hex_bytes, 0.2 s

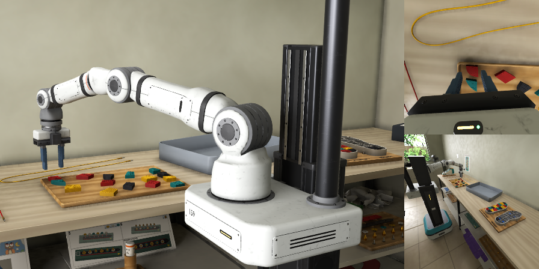R -496 430 1675, -1 100 0, 81 1 59, 44. Base. Camera 492, 0 19 98, 100 -1 0

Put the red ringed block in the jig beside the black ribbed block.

800800800800800800993800800800
